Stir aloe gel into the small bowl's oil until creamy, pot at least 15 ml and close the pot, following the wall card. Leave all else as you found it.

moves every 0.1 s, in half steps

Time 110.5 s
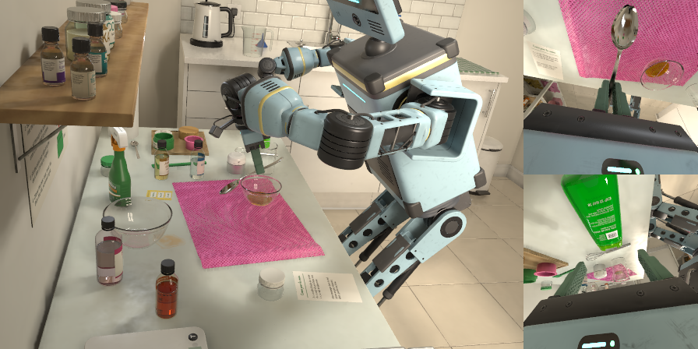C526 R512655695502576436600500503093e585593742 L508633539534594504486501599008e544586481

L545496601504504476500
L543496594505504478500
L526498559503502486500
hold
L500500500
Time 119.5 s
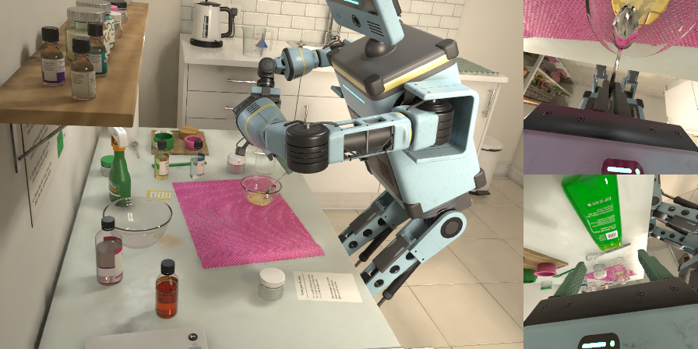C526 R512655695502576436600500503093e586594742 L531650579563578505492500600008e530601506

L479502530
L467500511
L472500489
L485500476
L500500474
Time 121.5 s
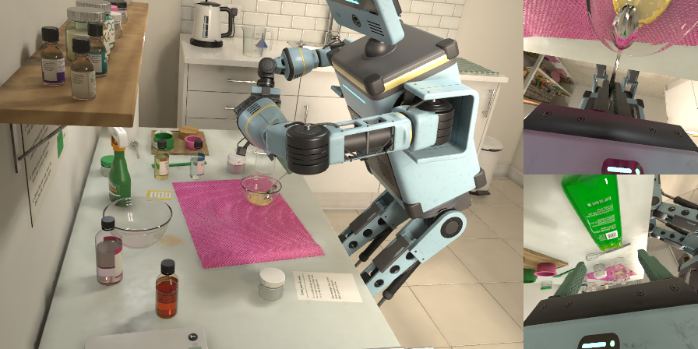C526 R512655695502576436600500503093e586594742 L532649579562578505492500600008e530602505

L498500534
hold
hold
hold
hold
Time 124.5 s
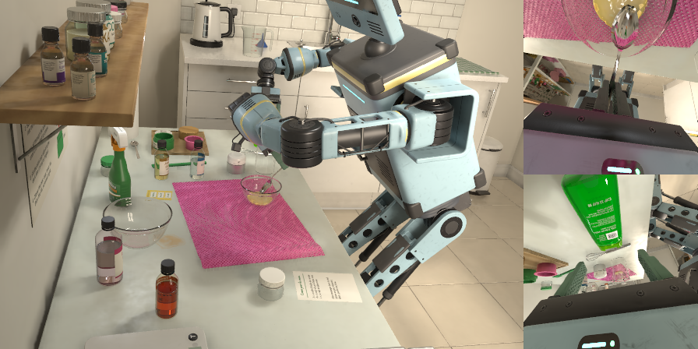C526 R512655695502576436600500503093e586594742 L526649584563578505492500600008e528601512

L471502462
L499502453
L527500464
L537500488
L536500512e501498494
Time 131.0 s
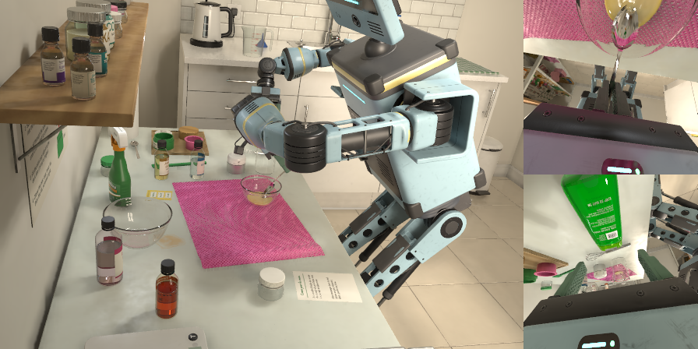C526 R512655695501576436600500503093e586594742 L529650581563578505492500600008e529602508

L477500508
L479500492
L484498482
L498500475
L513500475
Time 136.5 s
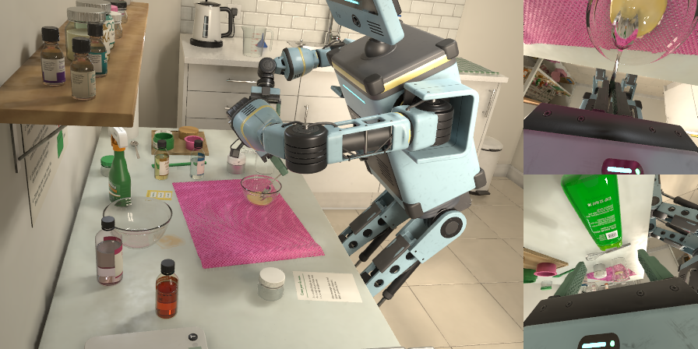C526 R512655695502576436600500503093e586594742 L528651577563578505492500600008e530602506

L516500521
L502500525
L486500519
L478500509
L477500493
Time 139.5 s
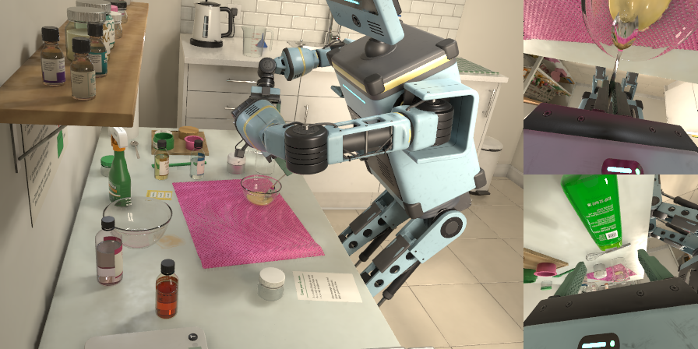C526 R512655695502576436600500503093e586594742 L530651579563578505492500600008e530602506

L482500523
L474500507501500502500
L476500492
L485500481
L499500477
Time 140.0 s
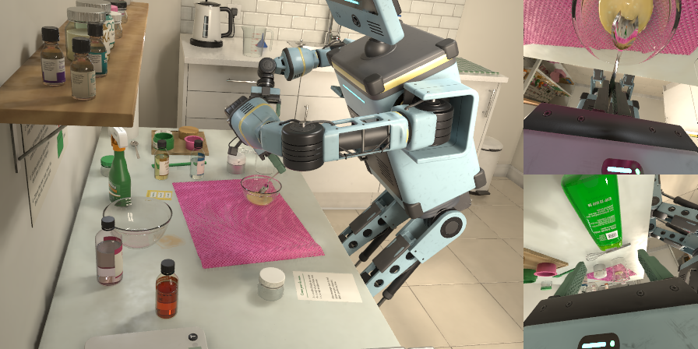C526 R512655695502576436600500503093e586594742 L525651580563578505492500600008e529602509

L512500478
L522500491
L527500504
L518500521
L504500533e489496528
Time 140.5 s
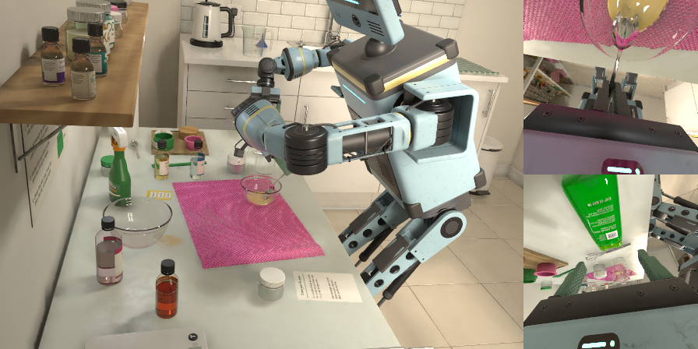C526 R512655695502576436600500503093e586594742 L530651579562578505492500600008e530603507

L483498530
L466498517
L461498491
L470498467
L497498454
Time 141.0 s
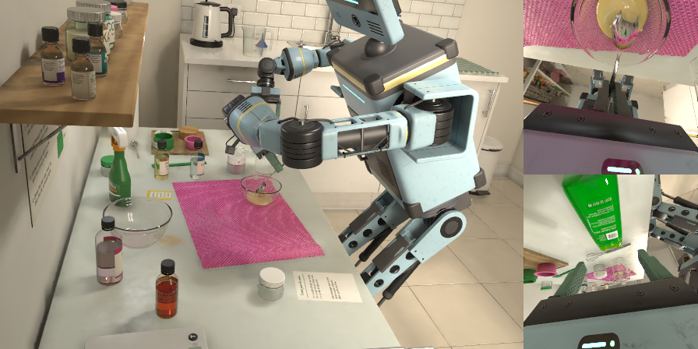C526 R512655695502576436600500503093e586594742 L523651580563578505492500600008e529602510

L525500461
L543500485
L546500513
L527500535e493498519
L500500545
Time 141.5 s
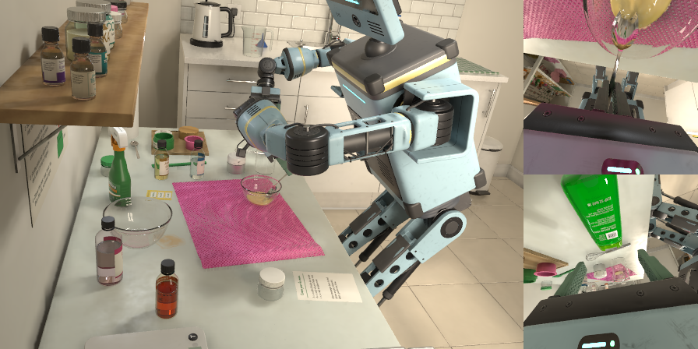C526 R512655695501576436600500503093e586594742 L532651579562578505492500600008e530602506

L475500532
L463502512
L466502488
L481502474
L501500471
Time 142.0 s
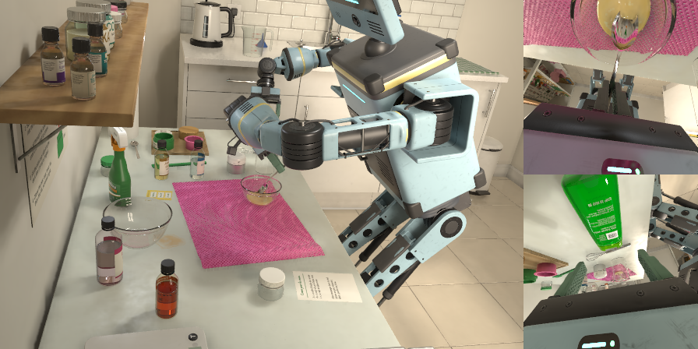C526 R512655695502576436600500503093e585594742 L525651580563578505492500600008e529602510

L517500478
L525500491
L525500506
L513498517
L502498525
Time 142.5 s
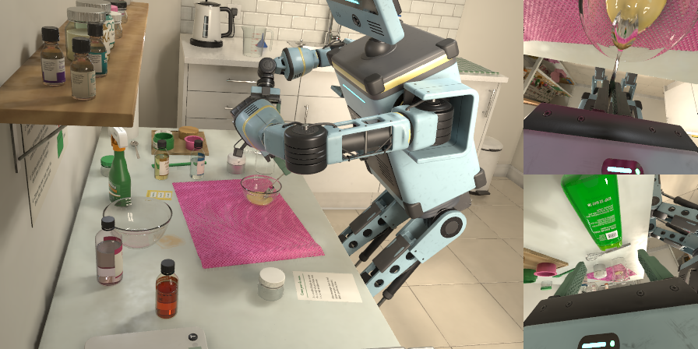C526 R512655695502576436600500503093e585594742 L529651579562578505492500600008e530603507

L488500522
L475500513
L472500494
L478500476
L496500464e506490472
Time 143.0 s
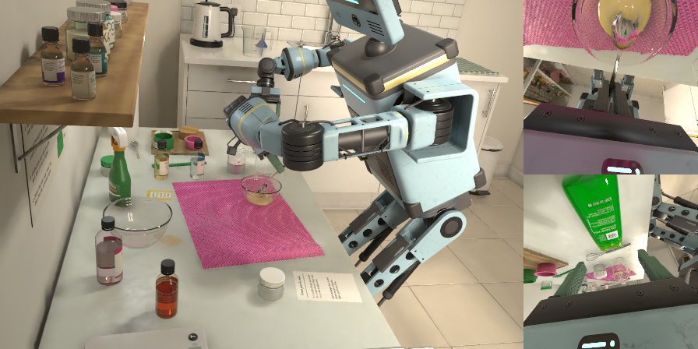C526 R512655695502576436600500503093e585594742 L524651580563578505492500600008e529602510

L516498466
L535498485
L543498508
L529498534
L504498547
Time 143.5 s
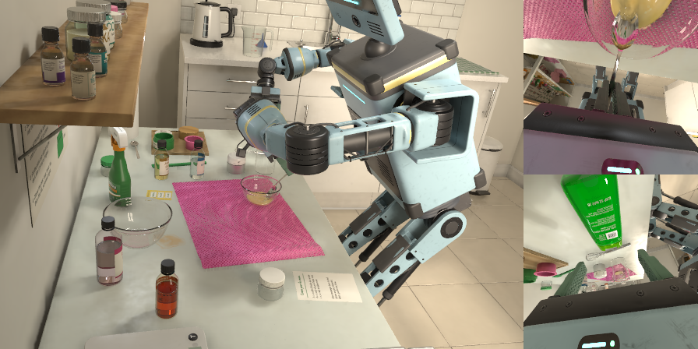C526 R512655695502576436600500503093e586594742 L532651579562578505492500600008e530602506

L475500539
L456500521
L468500506
L489500502
hold
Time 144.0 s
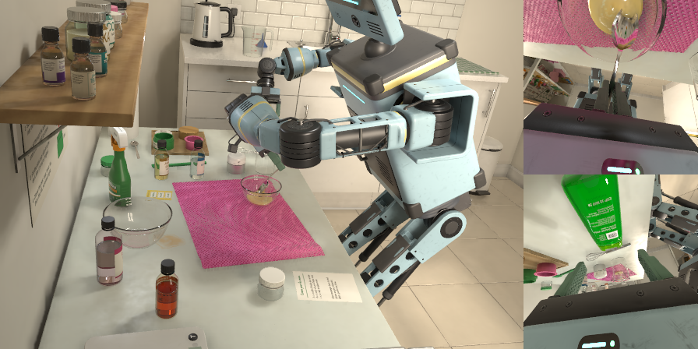C526 R512655695502576436600500503093e586594742 L525651585563578505492500600008e528602513

L500500500
hold
hold
hold
R501496494500498500490 L502498499
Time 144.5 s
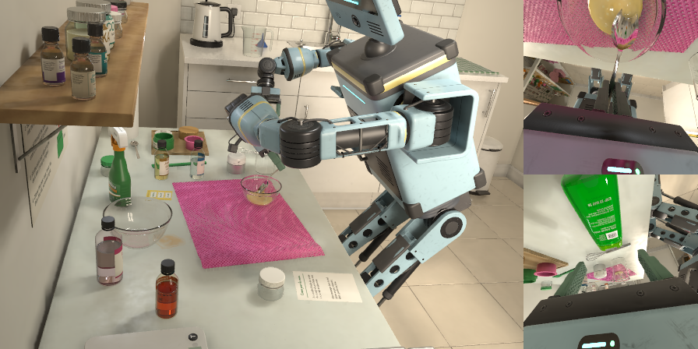C526 R512655695502576436600500503093e586594742 L525651585562578505492500600008e528602513

R502474463500484504500 L503486493
R503452427501470509483 L506472487
R504456405501464509500 L505464482
R504472398501462509491 L505462482499500498500e503474482
R503486396498462508500 L506460487
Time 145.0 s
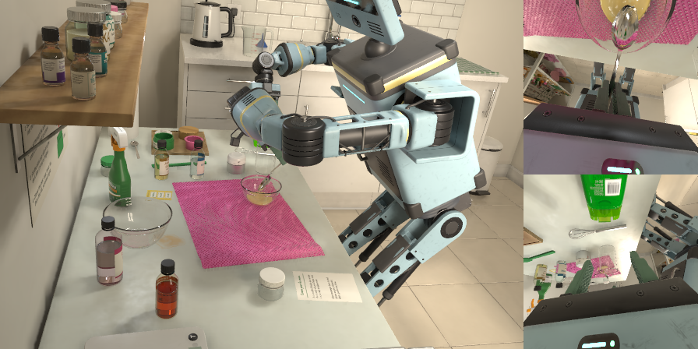C526 R514646676513578438596507528064e576592742 L527644581563578505492500600008e528598509

R503494394496464509490 L504456488
R505498392496464509500 L502450492
R503500394498464508494 L498450489501500502500
R505500395498464508500 L482470457499498510500
R503500394496464509495e390484454 L463492419497496518500
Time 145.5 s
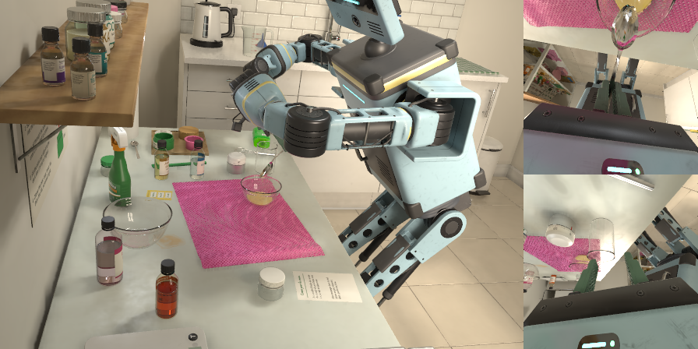C526 R515645647527578444579515559048e549590736 L526632576560580505491501600008e530592504

R503500394494464509500e389480440 L454502401498496523500
R502500395494464509496e395486432 L453504400496498524500e536480430
R503500396494464509500e399494422 L454504401496498524500e539478435
R505502395494464509497e405494414 L452502402496496524500
R505508395494466506500e411504400 L453504400496496524500
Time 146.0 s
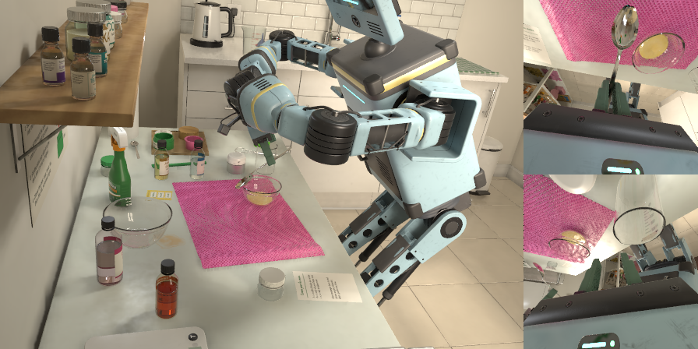C526 R516646618540578452553524582036e520586715 L513633549542591505487501599008e540587486

R503514396493464507500e421508398 L453502400496496524500
R502530402493464507500 L453502400496496524500
R504542412493466507500 L454502401496496524500
R502528447495480503500 L451500401496496527500
R502510485498494501500 L451502401496496527500
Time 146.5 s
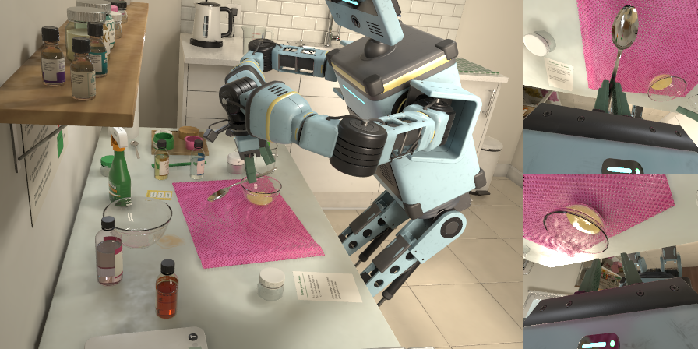C526 R518653594549578461525530592036e504592689 L500634520520598503483501599008e552586473

L452500402496496524500e539494468
R499500503 L453502404496496524500e535494473
L452510402494496525500e538502474
L453526404496496527500
L458546415496496527500
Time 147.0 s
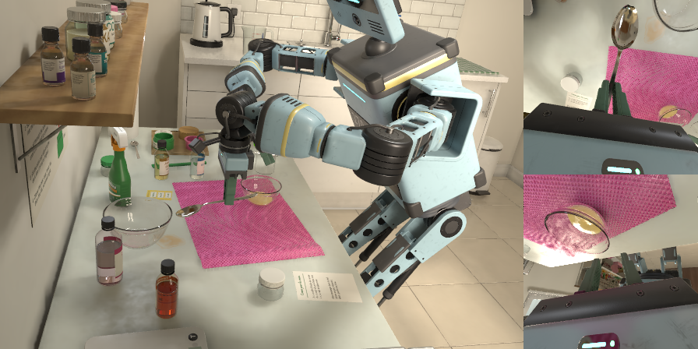C526 R517653594549578461525531592036e505592689 L487636493496600499480500598008e562586465

L465568430494496528500
L470584446494496528500
L476594458494496525500
L480598465495496522500e522536491
L483594470497496521500e517534494
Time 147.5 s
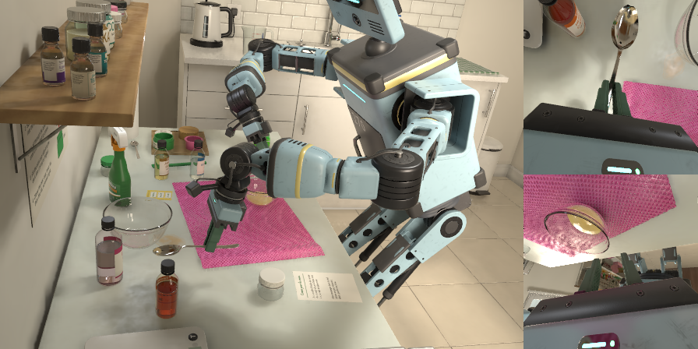C526 R517653594549578461525531592036e505592689 L480659478474596493476501597008e569596462

L488586481498498515500e509532499
L493574493
L498550501
L499526503
L501514502
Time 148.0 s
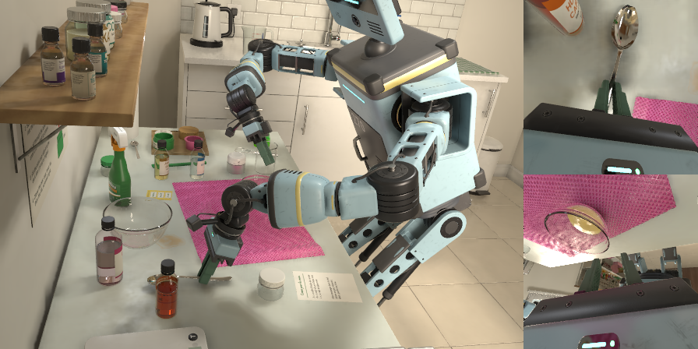C526 R517653594549578461525531592036e504592689 L478675475467594491475500597008e569603462

L501512502
L500508500
hold
hold
hold
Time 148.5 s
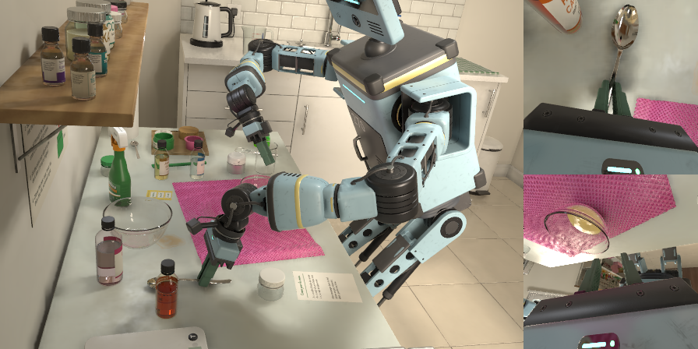C526 R517653594549578461525531592036e505592689 L478677475467594491475500597008e569603463

hold
hold
L500500500500498500521
hold
hold
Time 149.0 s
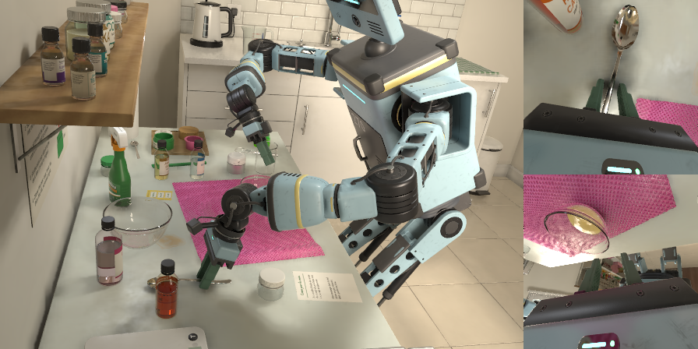C526 R517653594549578461525531592036e504592689 L478677475467594491475500597029e569603463

hold
L500492500
L500466500
L500438500
L501422502
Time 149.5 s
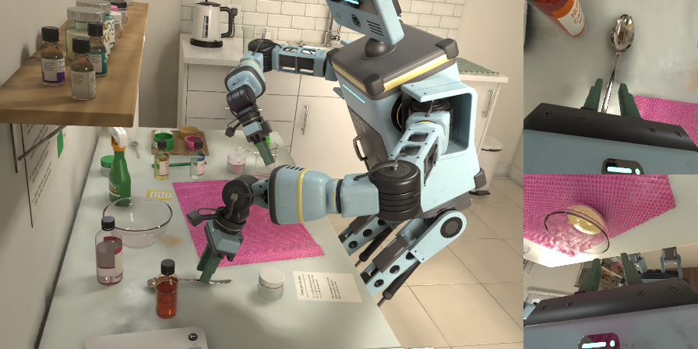C526 R517653594549578461525531592036e504592689 L478670475467594491474500597029e570601461

L500426500e509468492
L500458500
hold
L500504500500502500500
hold
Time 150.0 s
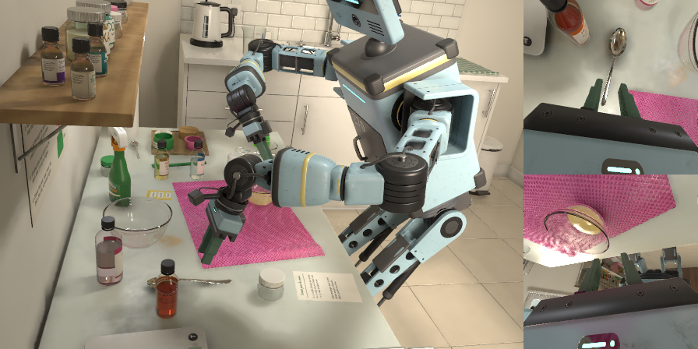C526 R517653594549578461525531592036e505592689 L478660475467594491475500597029e571597461

L500500500
R501508497
R502534485
R506556475e490526469
R504556476
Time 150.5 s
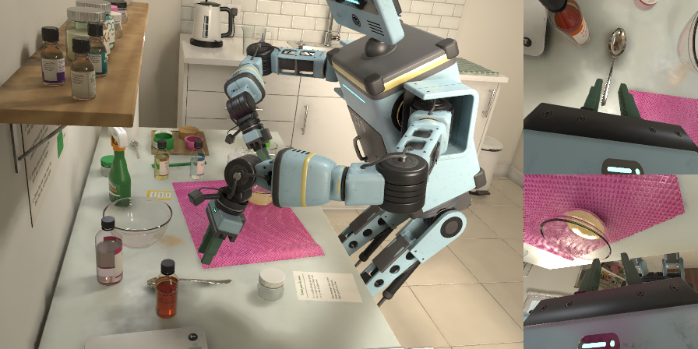C526 R518660591549578461525530592036e503595686 L478660475467594491475500597029e571597461

R501546483
R500538488
R497530492
R497516495
hold
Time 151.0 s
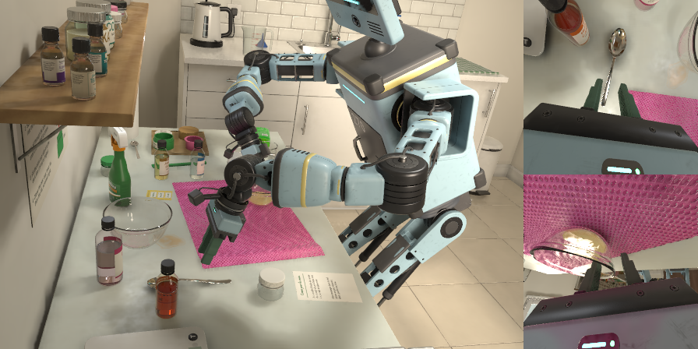C526 R518669588549578461525530592036e503601682 L478660475467594491475500597029e571597460

hold
R501500502498500501464
hold
R500500500500500500500
hold
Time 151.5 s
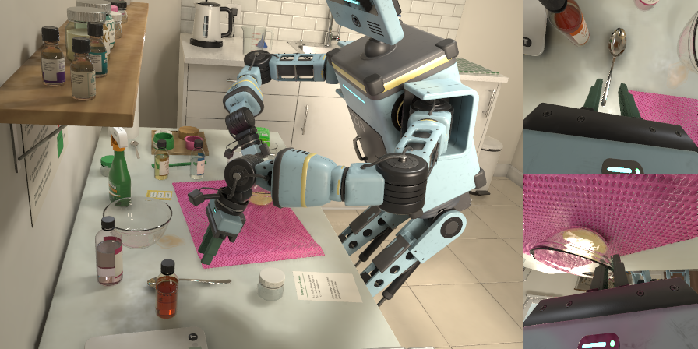C526 R518669588548578460525531592011e503601682 L478660475467594491475500597029e571597460

hold
hold
hold
hold
hold
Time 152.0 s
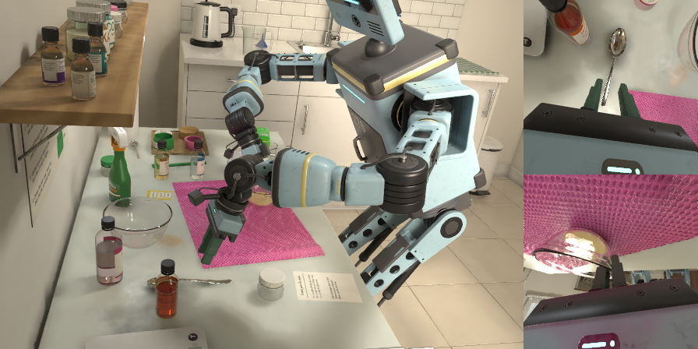C526 R518669588549578460525531592006e503601682 L478660475467594491475500597029e571597460

hold
R499464503e499474506
R494428509500502500500e501456521
R480414525500506500500e509450540
R468418546500512500500e519458556
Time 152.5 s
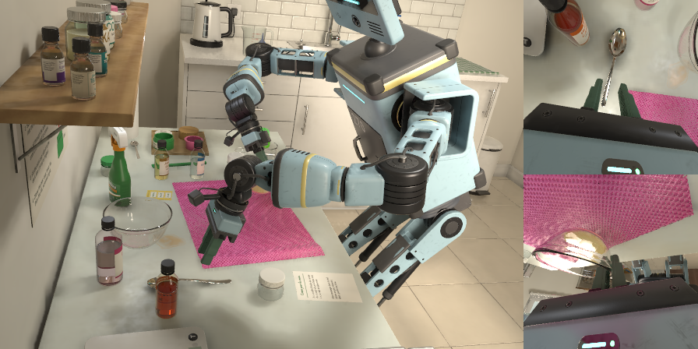C526 R517659590548578460526531592006e503594686 L478660475467594491475500597029e571597460

R453430563498516501500e530464573
R445450578499516498500e536476575
R442470584499516498500e538490568
R439482586500516500500e540496562
R438494589500516500500e537500555
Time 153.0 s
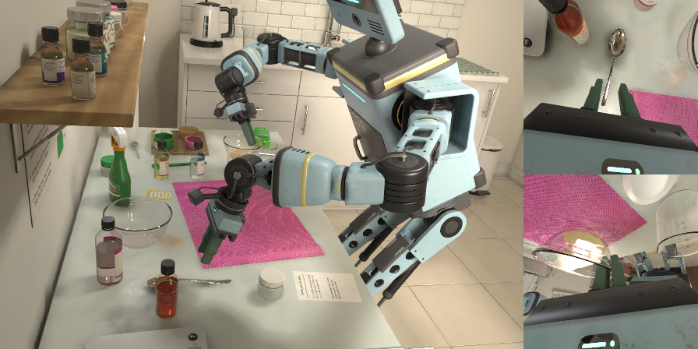C526 R501644612541578453541531586006e513588705 L478660475467594491475500597029e571596461

R438500592500516500500e536504548
R436500590500516500500e533504541
R438498589498514501500e532502536
R439502591501514502500e528502529
R436500590501516502500e521502522
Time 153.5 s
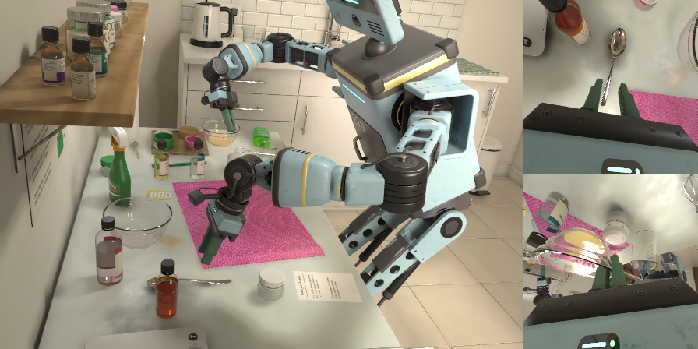C526 R484644636534578447553531579006e522589716 L478660475467594491475500597029e571597461

R436498590500516500500e514500515
R438500589500516500500
R438498589499516503500
R438502592501516502500
R436508590500516500500e488502489
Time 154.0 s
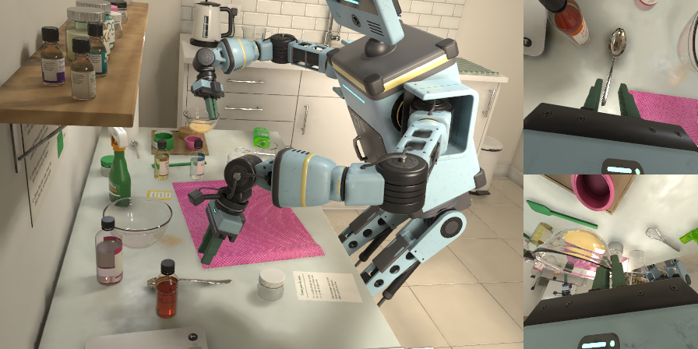C526 R466645662525578443564531570006e524590719 L478660475467594491475500597029e571597460

R442514580500514500500
R465510549501510502500
R489504516
hold
hold
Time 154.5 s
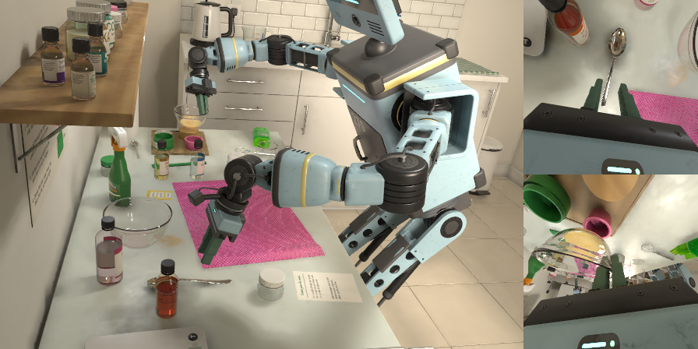C526 R458647673521578441569531565006e522591716 L478660475467594491475500597029e571597461

hold
R499498498498500501500
hold
hold
hold
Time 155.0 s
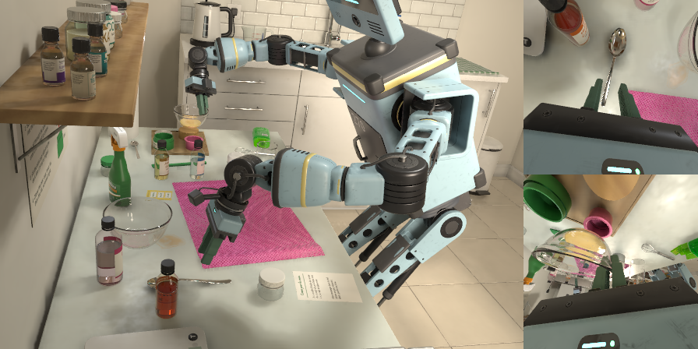C526 R458646673521578441569531565006e522591716 L478660475467594491475500597029e571597461

hold
hold
hold
hold
hold
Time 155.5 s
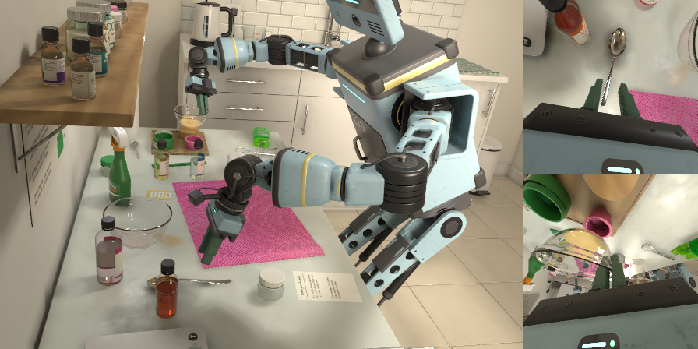C526 R458646673521578441569531565006e522591716 L478660475467594491475500597029e571597461

hold
R491506513512502511500
R483514525523504521500
R482514531528504525500
R480512532528504525500
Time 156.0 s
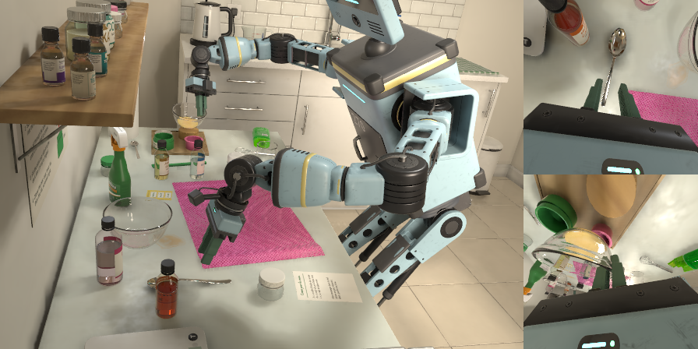C526 R455649677509588452567530568006e524589719 L478660475467594491475500597029e571597460

R480512532528506525500
R480512529529506527500
R489508516529502527500
R498502504529500527500e517484515
R503500498531500526500
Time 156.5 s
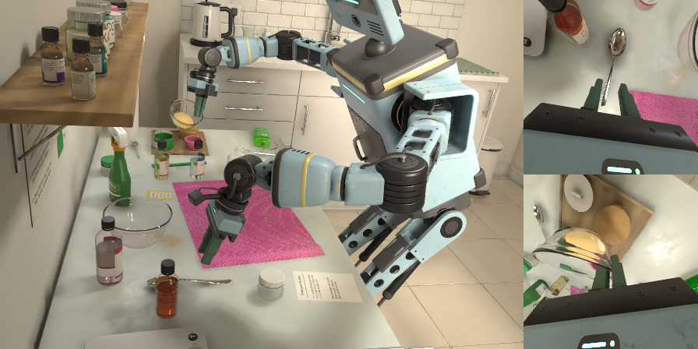C526 R451652683485596478562526574006e530586724 L478660475467594491475500597029e571597460

R503498498531500526500
R502498496531498526500
R504500495531498526500
R504498495531500526500
R504498495528500522500
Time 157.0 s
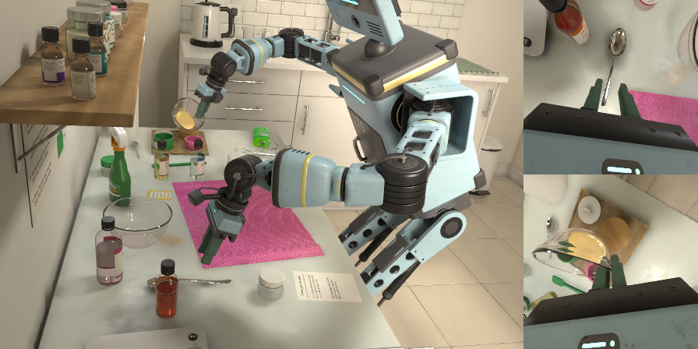C526 R452652682461592506557518580006e532585726 L478660475467594491475500597029e571597460

R502498496517500515500
hold
hold
hold
hold
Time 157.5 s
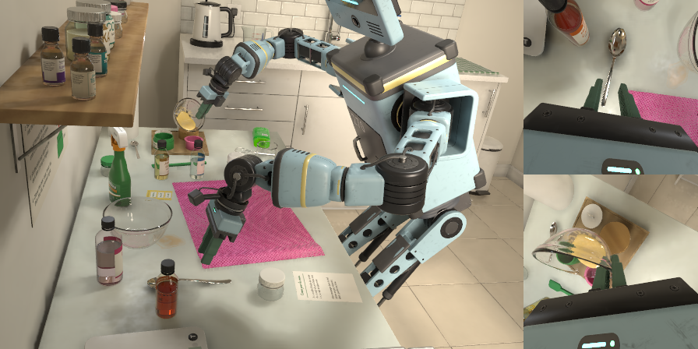C526 R453652681456589513556516582006e532585725 L478660475467594491475500597029e571597460

hold
hold
hold
hold
hold
